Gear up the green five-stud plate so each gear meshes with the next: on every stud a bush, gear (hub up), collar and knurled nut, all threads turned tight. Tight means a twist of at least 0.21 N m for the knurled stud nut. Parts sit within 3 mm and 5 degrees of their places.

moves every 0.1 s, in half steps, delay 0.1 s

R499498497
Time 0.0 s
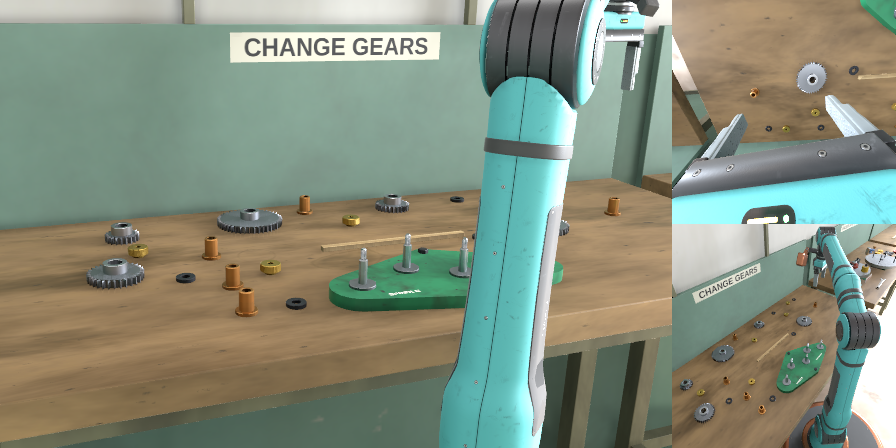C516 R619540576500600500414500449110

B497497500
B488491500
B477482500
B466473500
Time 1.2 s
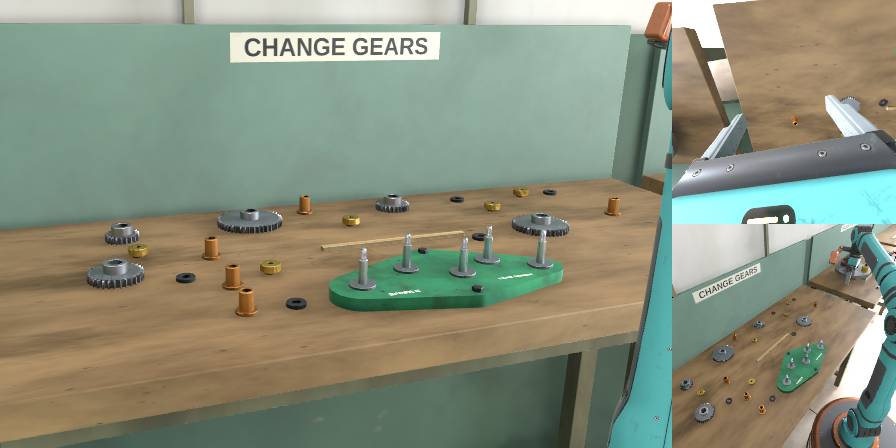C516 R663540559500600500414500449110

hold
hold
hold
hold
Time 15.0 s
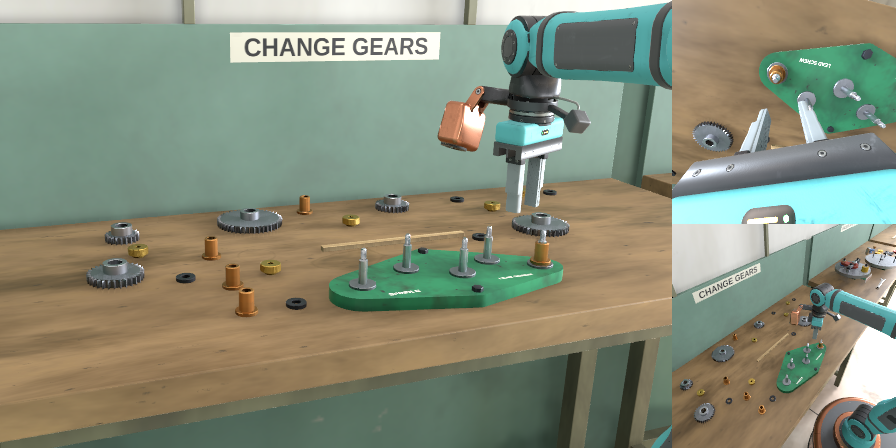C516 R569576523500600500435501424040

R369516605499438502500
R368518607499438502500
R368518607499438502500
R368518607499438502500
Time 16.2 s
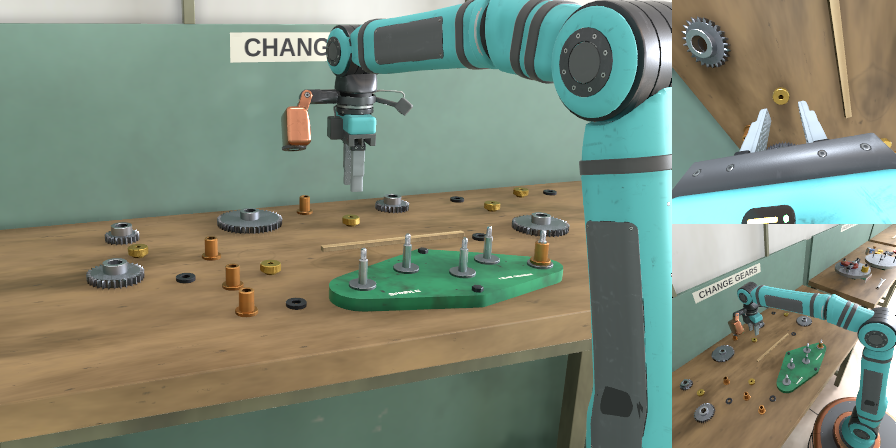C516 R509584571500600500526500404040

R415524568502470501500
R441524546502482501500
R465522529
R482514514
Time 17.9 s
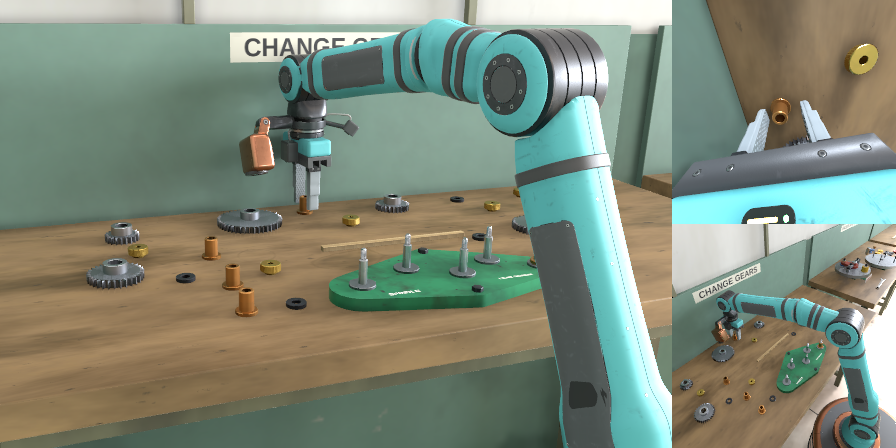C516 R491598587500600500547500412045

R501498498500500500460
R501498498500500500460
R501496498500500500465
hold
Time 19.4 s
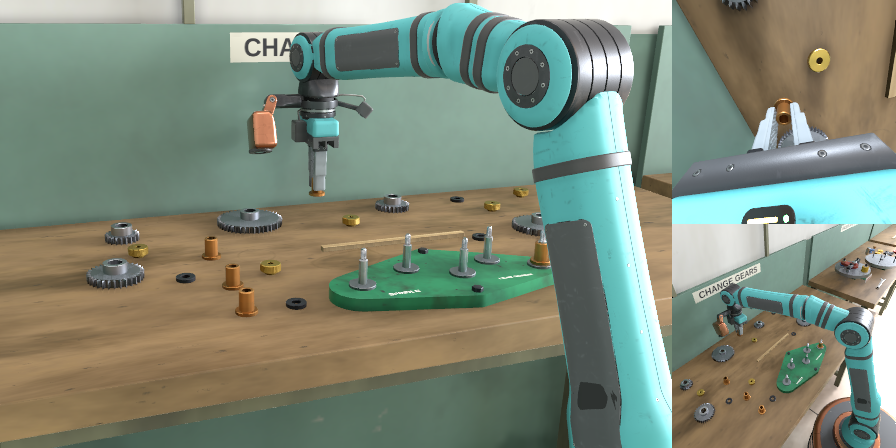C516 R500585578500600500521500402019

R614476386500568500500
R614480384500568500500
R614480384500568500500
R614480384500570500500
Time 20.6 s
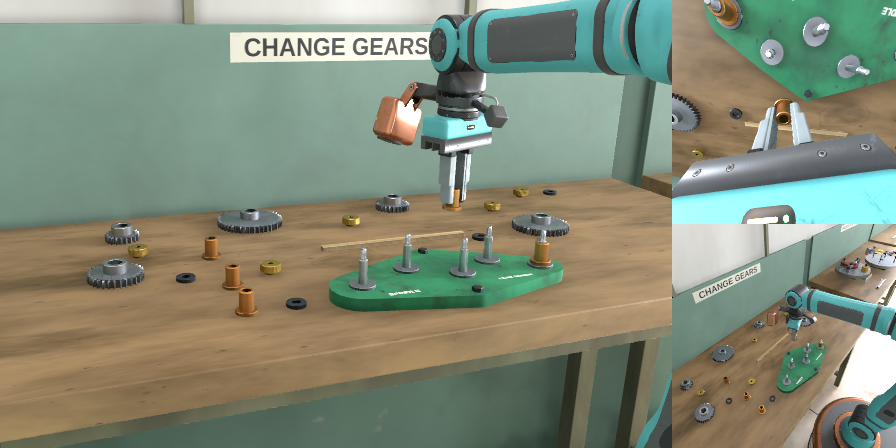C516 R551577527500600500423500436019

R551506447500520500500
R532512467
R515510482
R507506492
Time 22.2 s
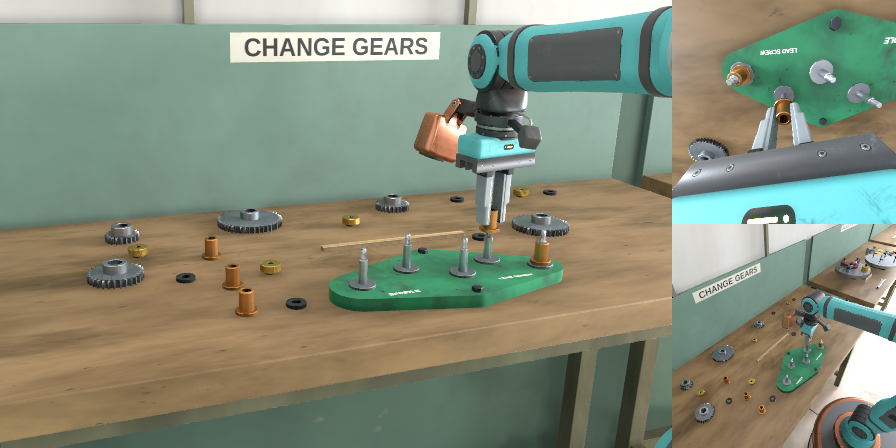C516 R562583517500600500414500449019

R501540498
R501540498
R501534498
R501528498
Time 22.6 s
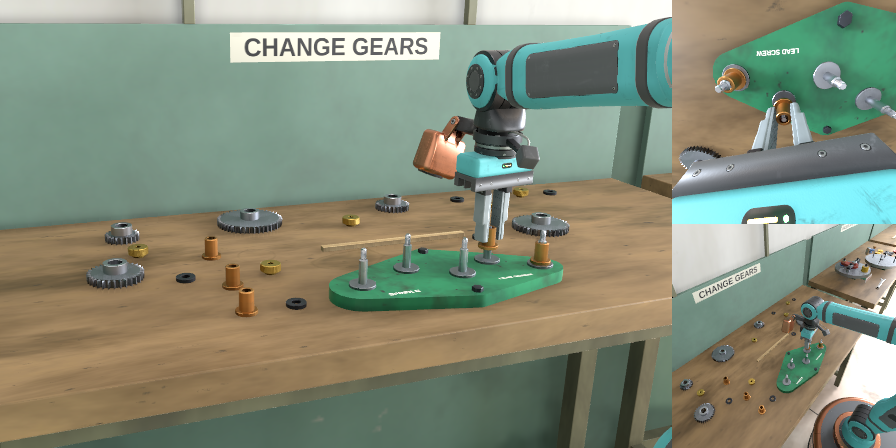C516 R562590517500600500414500449019

R501518498
hold
hold
hold
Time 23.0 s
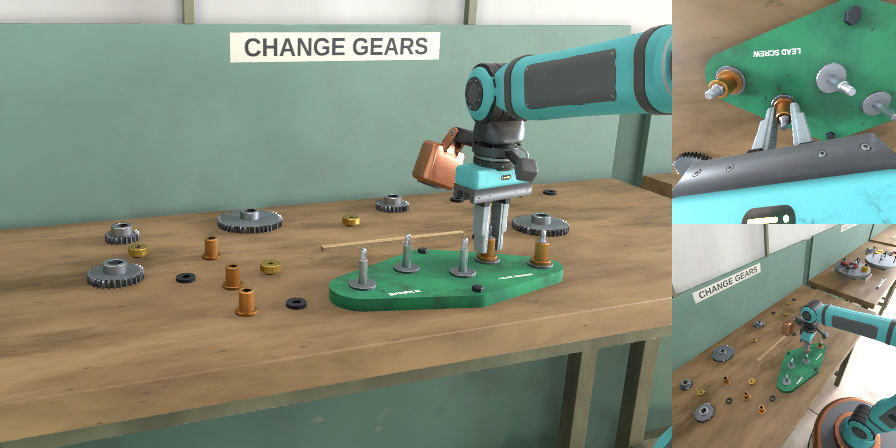C516 R562592517500600500414500449019

R501500498500500500510
R501498498500500500521
hold
hold
hold
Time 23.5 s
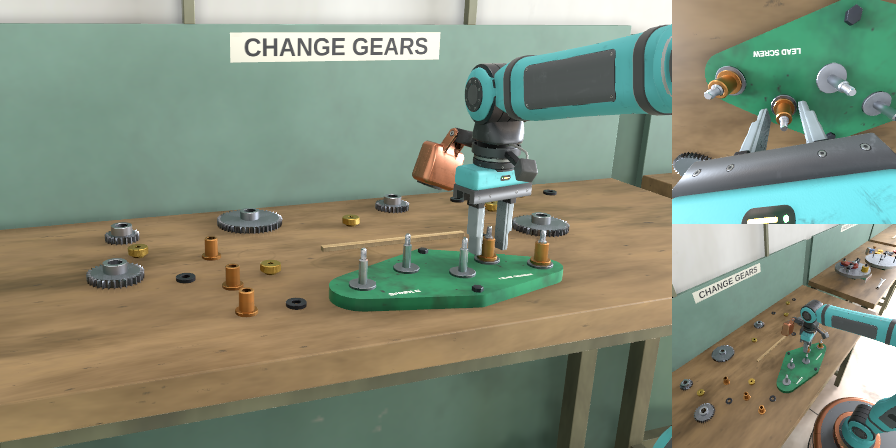C516 R562592517500600500414500449040

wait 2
R501482498
R501462498
R496428499
R485402500
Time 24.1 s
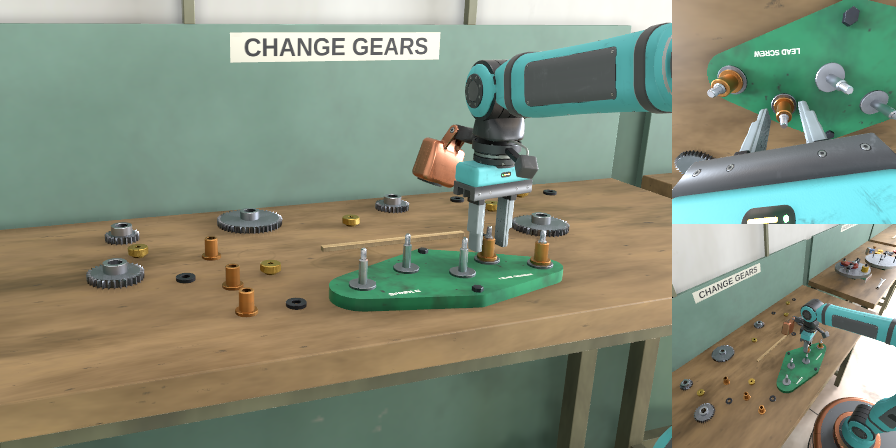C516 R562589517500600500414500449040

R440410504
R393438510
R356474512
R338496514
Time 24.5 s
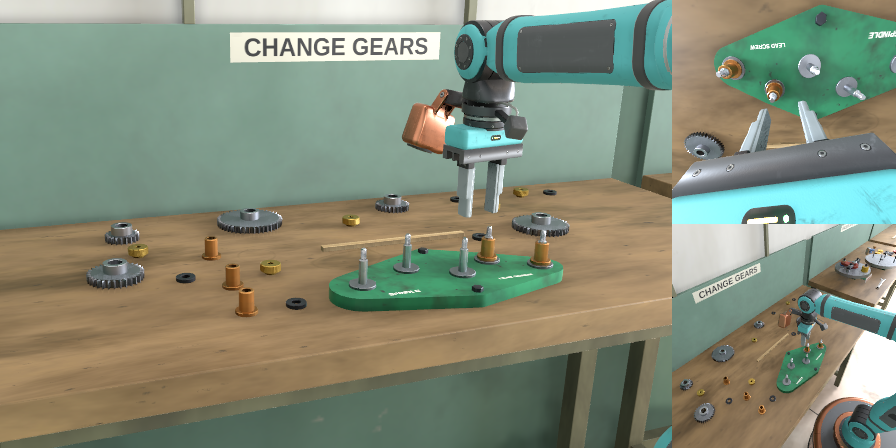C516 R552577518500600500414500449040

R331510513
R328516512
R327518514
R325518513
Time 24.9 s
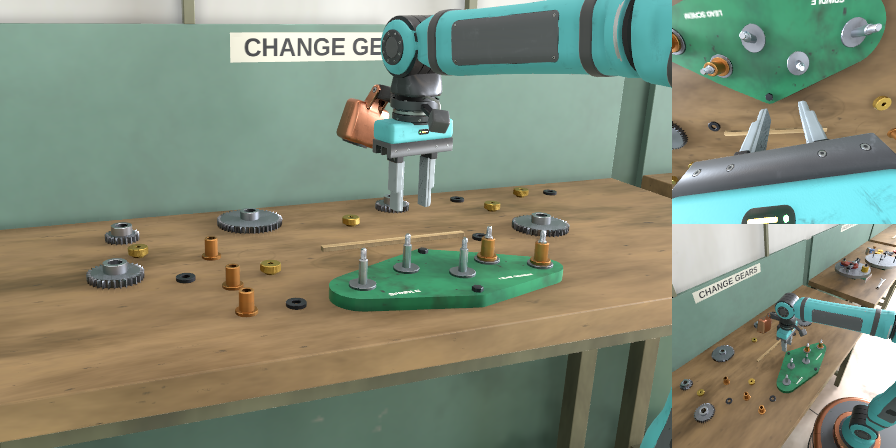C516 R529578520501600500414501449040

R327520514
R327520514
R327520514
R327520514
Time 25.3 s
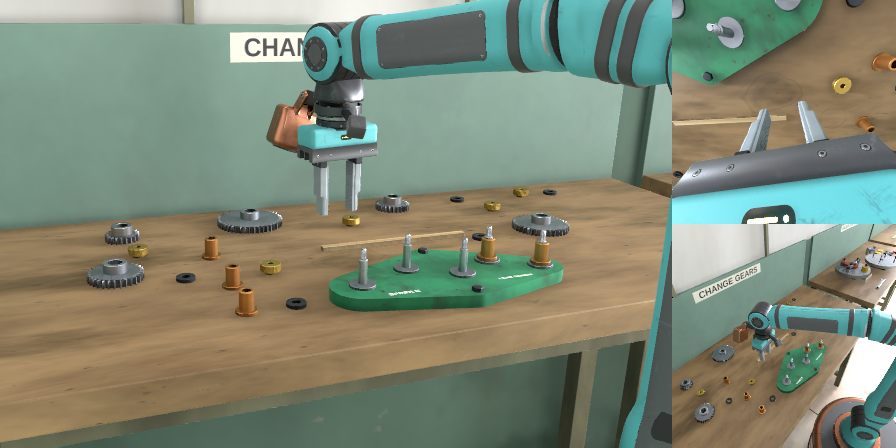C516 R498581523501600500414501449040

R331522513
R338522514
R358524511
R382526510
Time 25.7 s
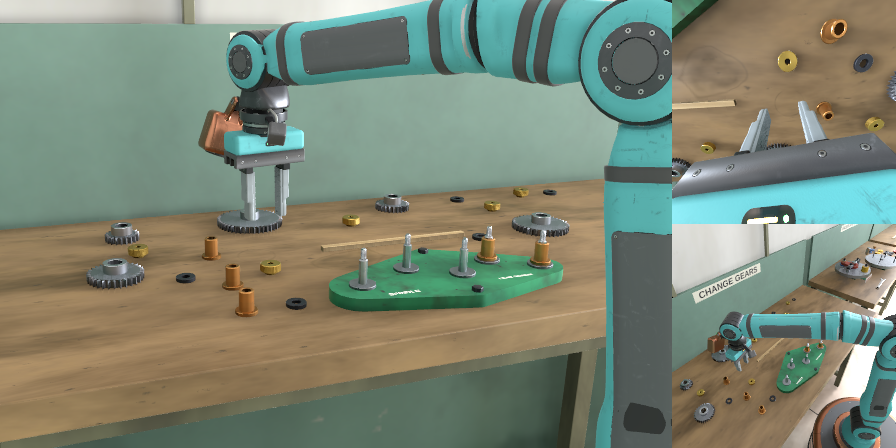C516 R471584525501600500414501449040

R418528507
R451526504
hold
R491508501
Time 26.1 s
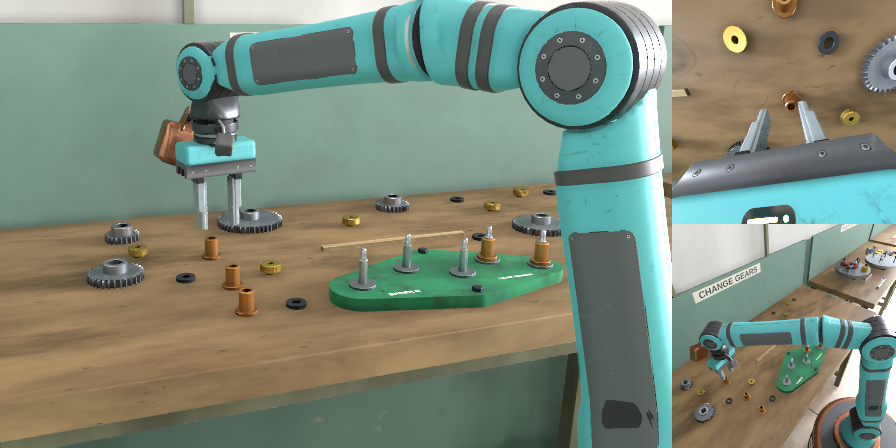C516 R458589526501600500414501449040

hold
hold
R503498499
hold
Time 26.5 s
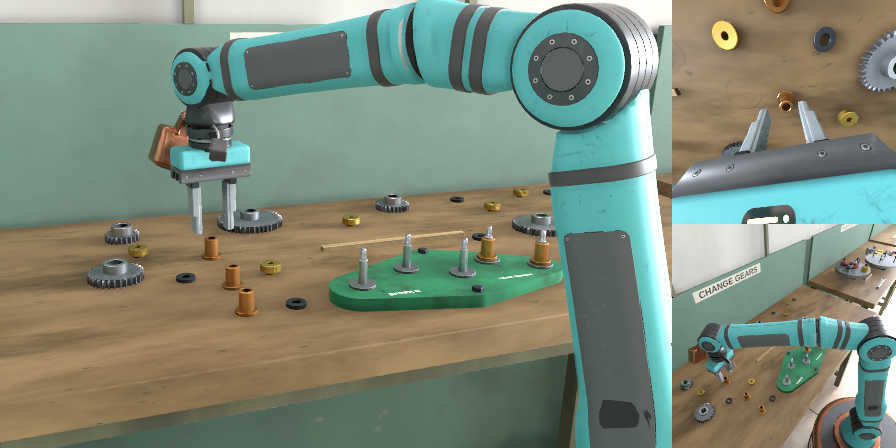C516 R457590526500600500414500449040

hold
hold
R504496500
hold
hold
R504496501
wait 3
R499506497
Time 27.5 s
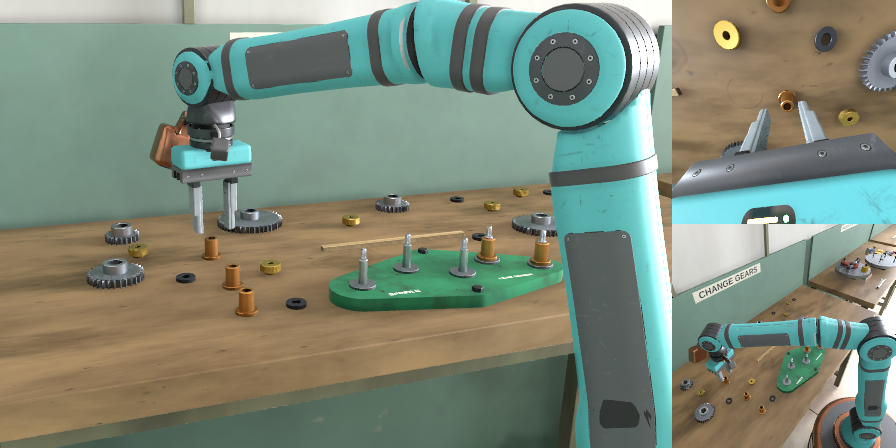C516 R458590526500600500414500449040

R497514497
R497530497
R498538499
R498536499
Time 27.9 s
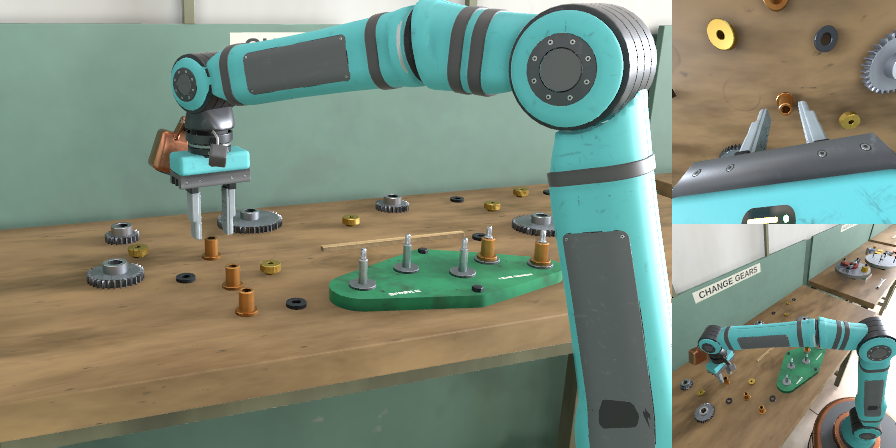C516 R457593526500600500414500449040

R500528500
hold
hold
hold
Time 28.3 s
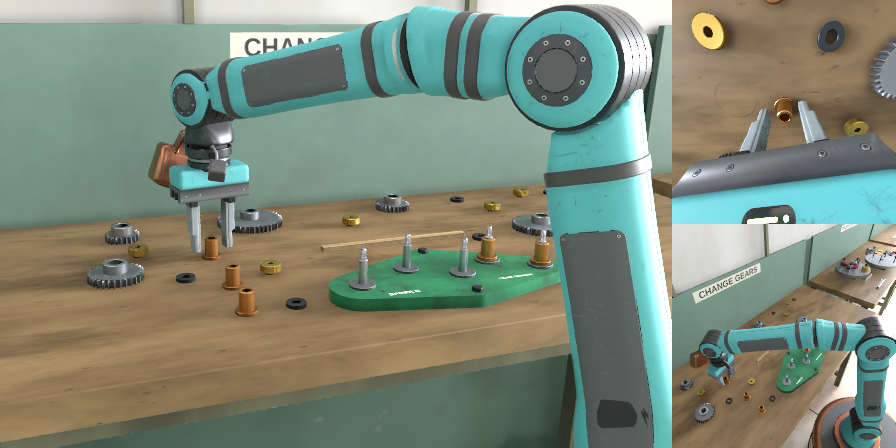C516 R457598526500600500414500449040

R503498499500500500460
R503498499
hold
hold
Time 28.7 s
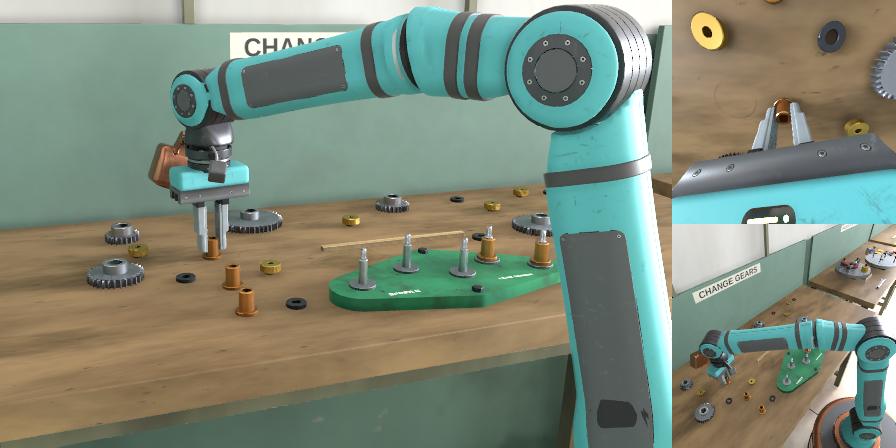C516 R457598526500600500414500449019

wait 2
R503484499
R505468498
R522440494
R544422487
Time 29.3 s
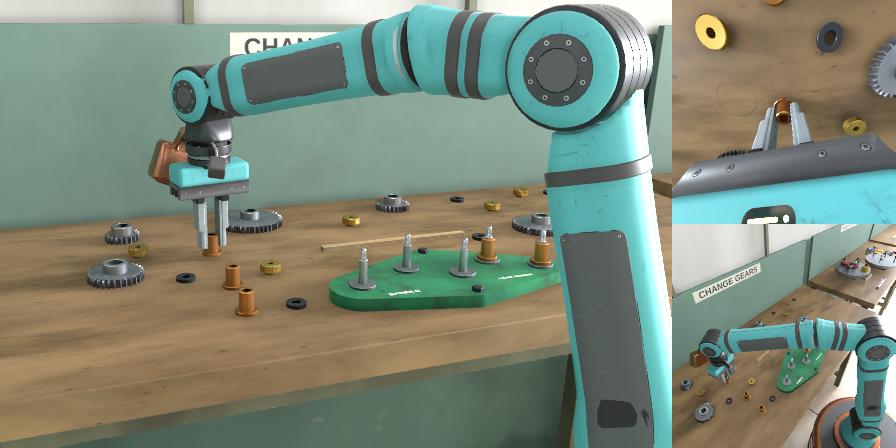C516 R457594526500600500414500449019

R582422476
R616434468
R642452461
R652464457
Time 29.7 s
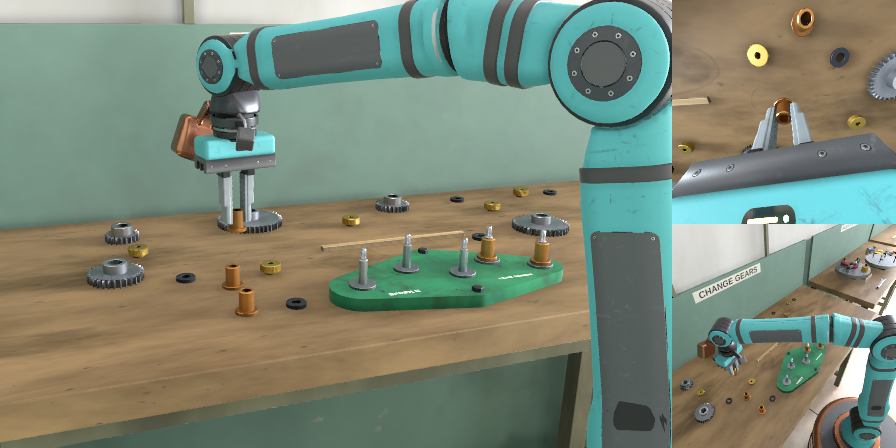C516 R470584522500600500414500449019

R658470454
R658474454
R659474455
R658474454
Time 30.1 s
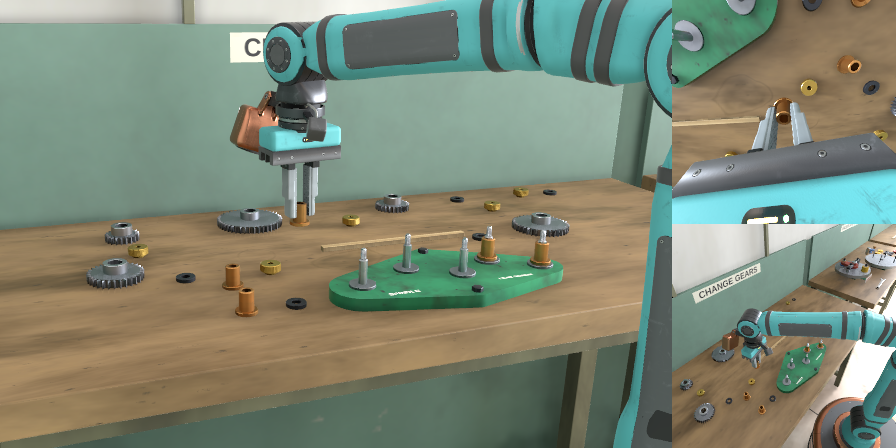C516 R497579515500600500414500449019

R655476455
R648478457
R629486462
R607494469
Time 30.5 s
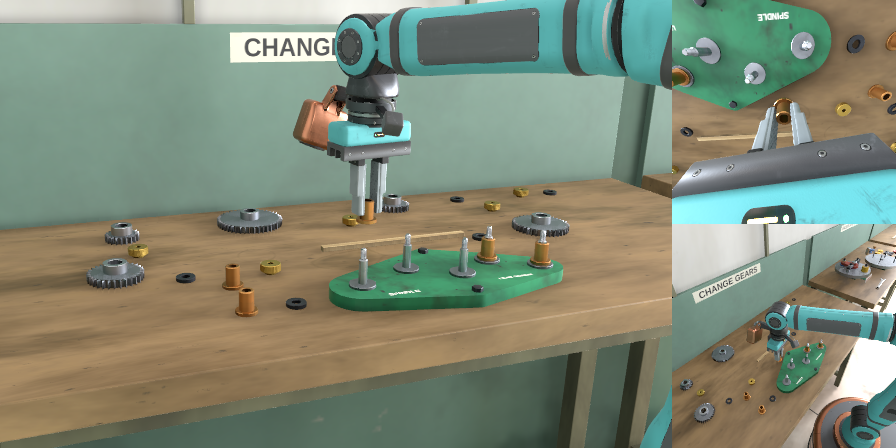C516 R521576508500600500414500449019

R573504477
R546512486
hold
R510506495
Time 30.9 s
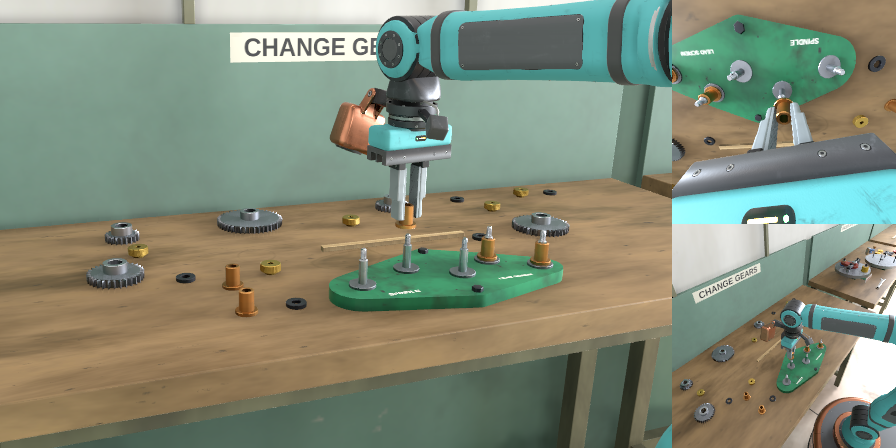C516 R530577506500600500414500449019

hold
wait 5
R498498499
hold
hold
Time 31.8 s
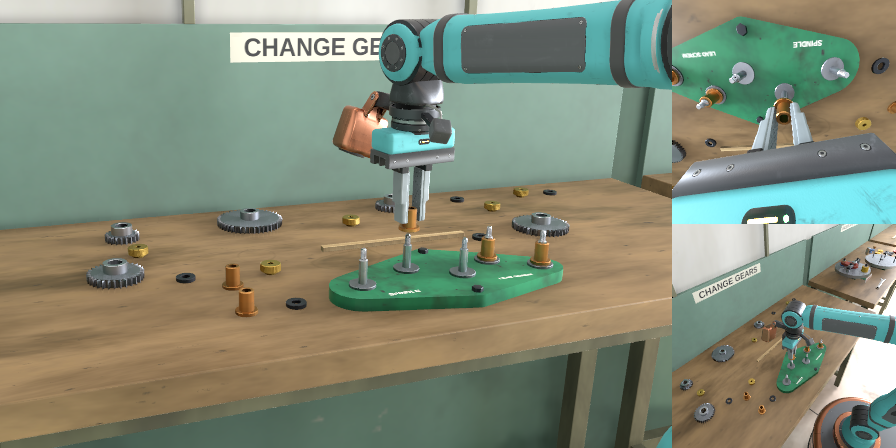C516 R530578506500600500414500449019

R501498498
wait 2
R501508498
R501518498
R501528498
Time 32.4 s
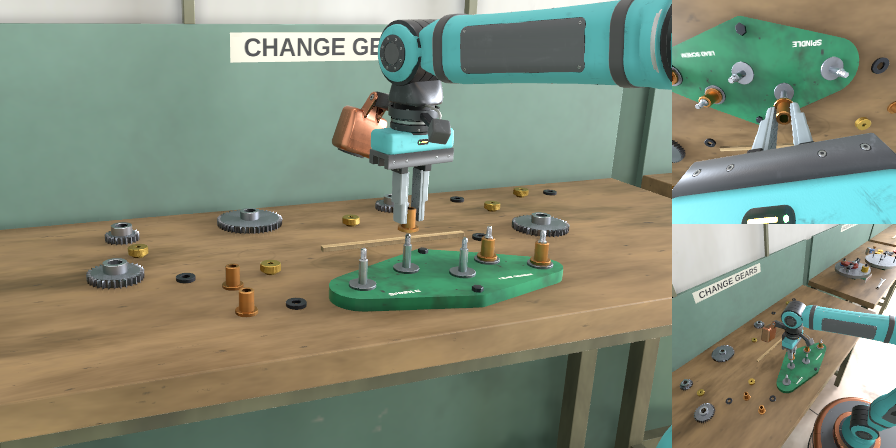C516 R530578506500600500414500449019

R501534498
R501538498
R501540498
R501540498
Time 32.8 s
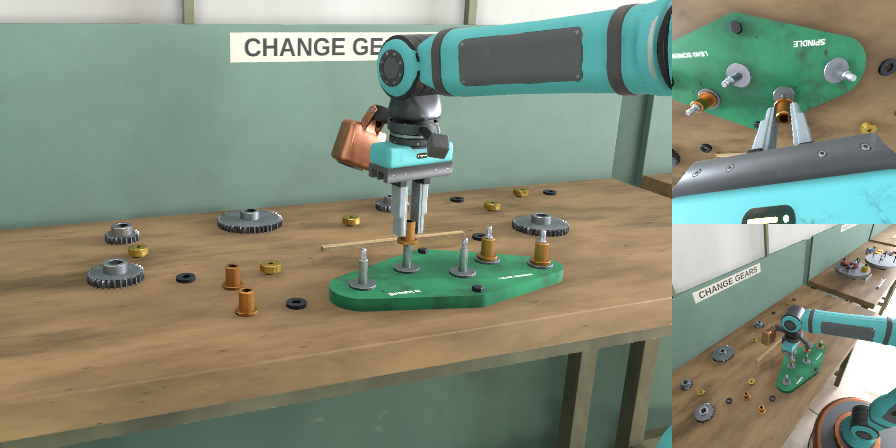C516 R530584506500600500414500449019

R501542498
R501534498
R501530498
R501520498
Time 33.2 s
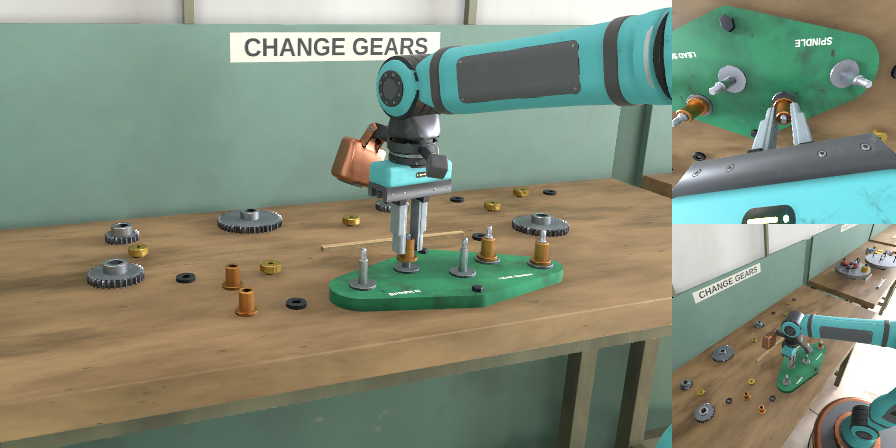C516 R530590506500600500414500449019

hold
hold
hold
R501500498500500500510
R501498498500500500521
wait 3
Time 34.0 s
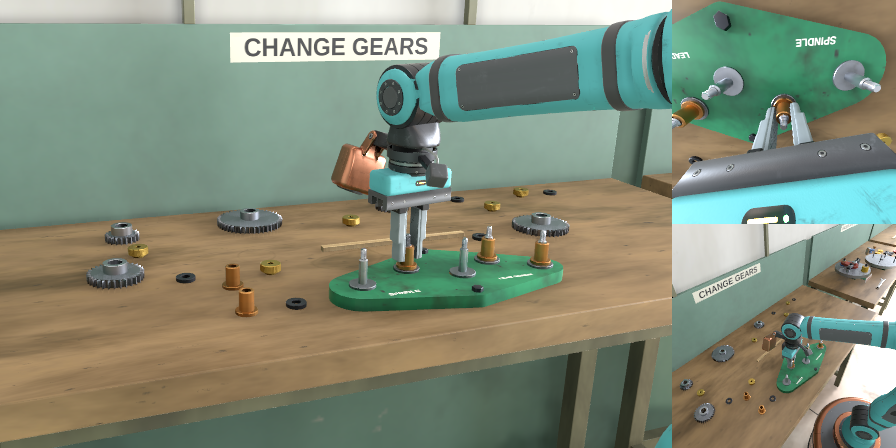C516 R530592506500600500414500449019

hold
hold
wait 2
R501484498
R501464498
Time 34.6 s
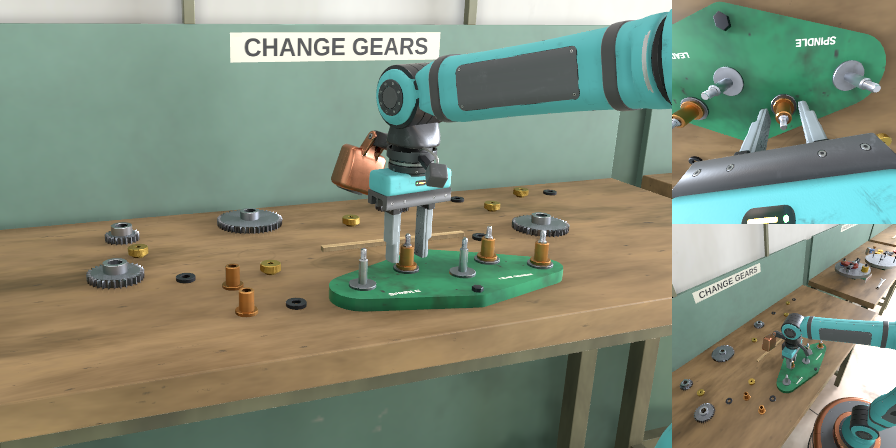C516 R530592506500600500414500449040

R496430499
R486404497
R443416491
R396444485
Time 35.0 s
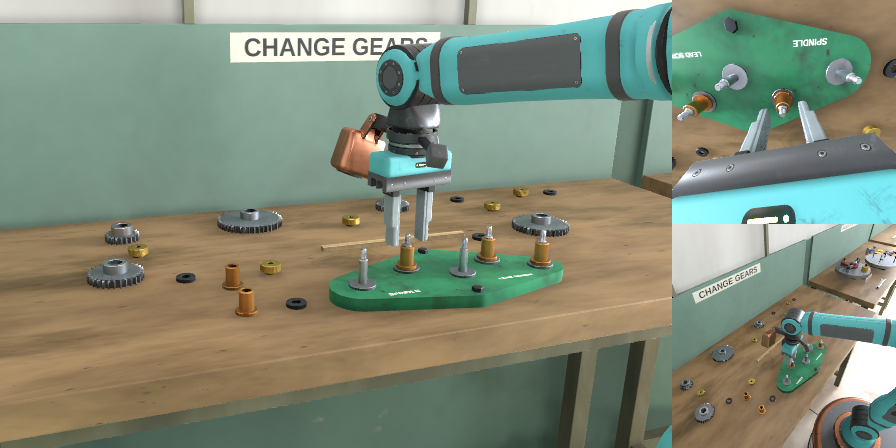C516 R530584506500600500414500449040

R360484479
R342508477
R336524474
R336530474
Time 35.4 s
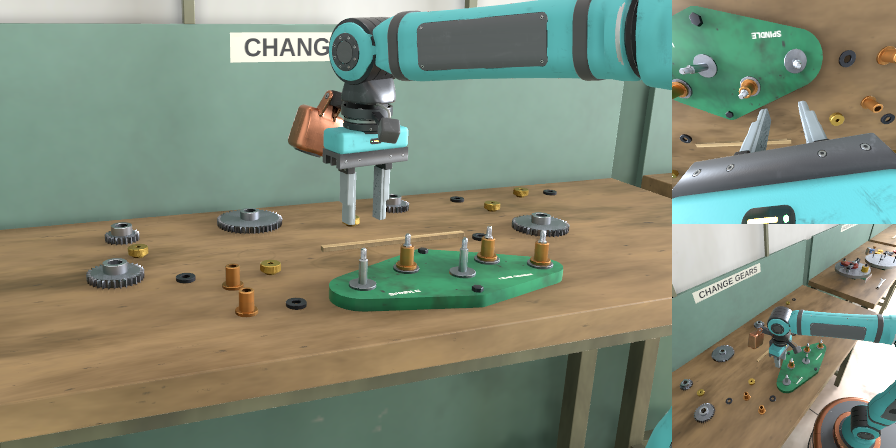C516 R508578503501600500414501449040

R338532475
R344534475
R364536479
R389536482
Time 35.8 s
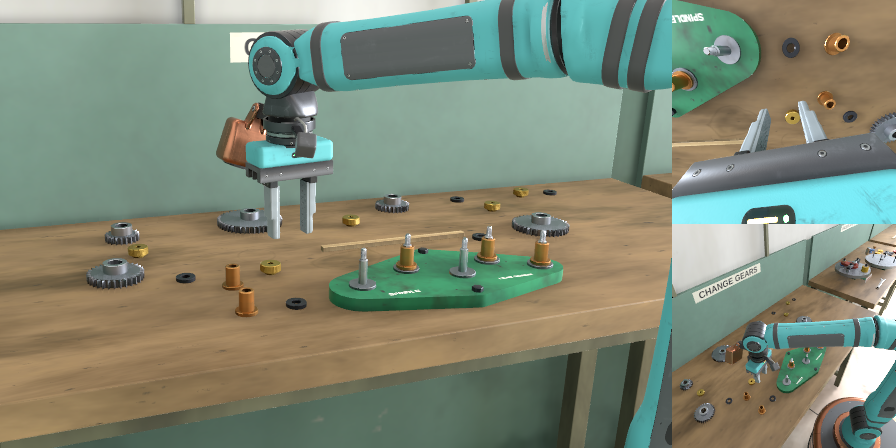C516 R483584499501600500414501449040

R423534487
R454528493
R478518496
hold
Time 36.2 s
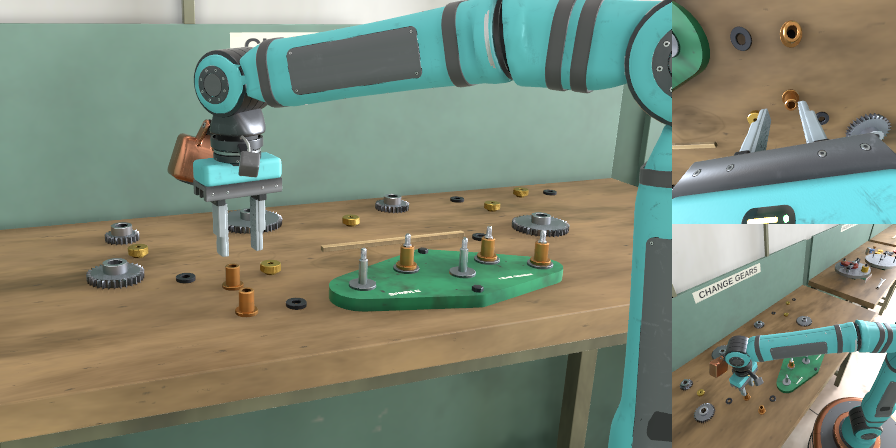C516 R471589497501600500414501449040

R498502499
hold
hold
hold
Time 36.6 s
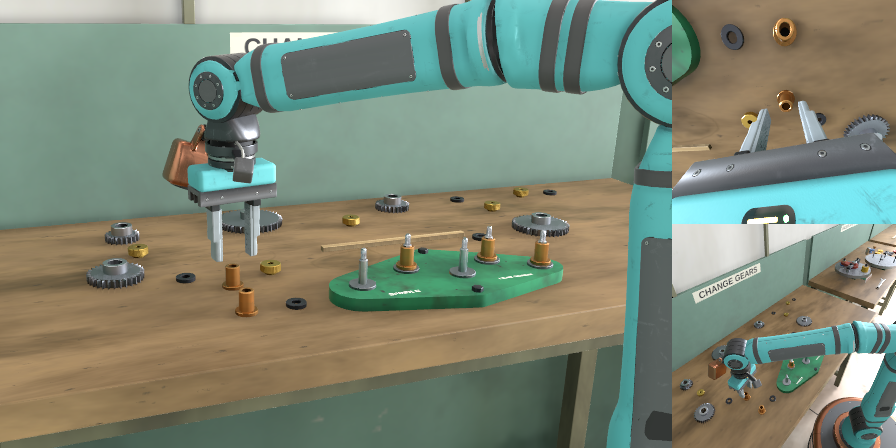C516 R469590497500600500414500449040

R503498499
hold
R504498500
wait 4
R501506498
R499514497
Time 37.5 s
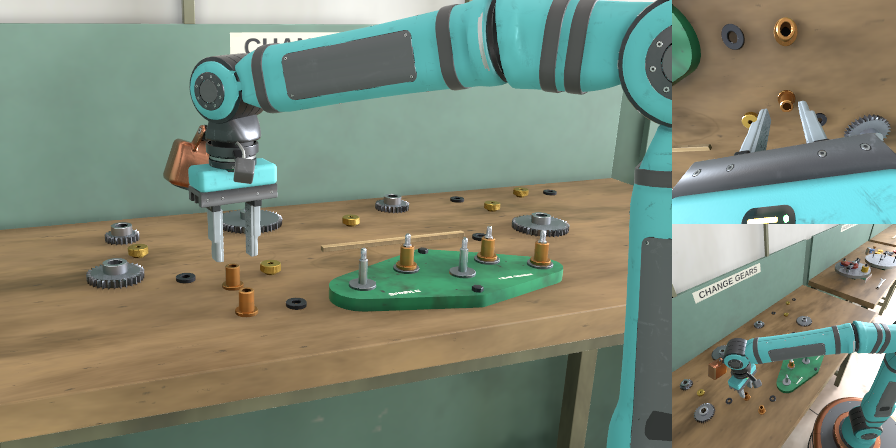C516 R469590497500600500414500449040

R497528497
R499538497
R501536498
R503528499
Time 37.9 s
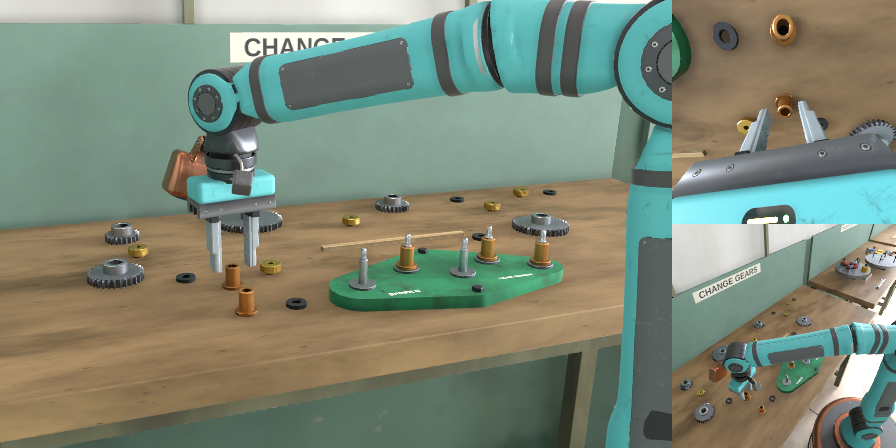C516 R469595497500600500414500449040

R503516499
hold
hold
R503498499500500500460
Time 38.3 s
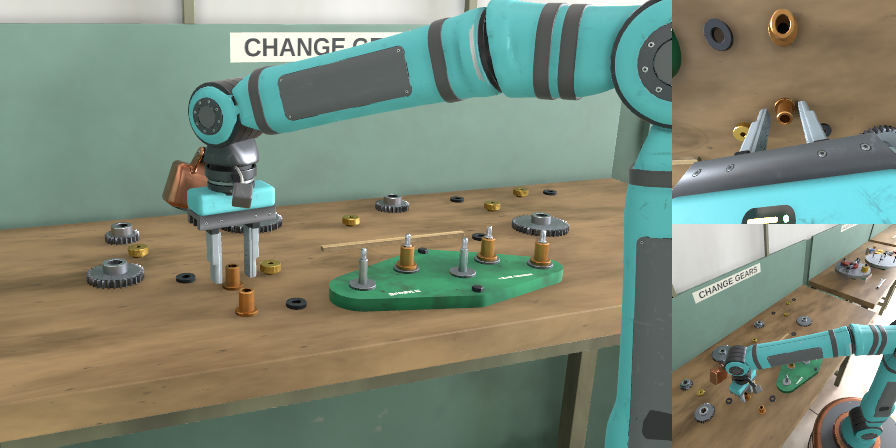C516 R469598497500600500414500449040

hold
hold
hold
hold
hold
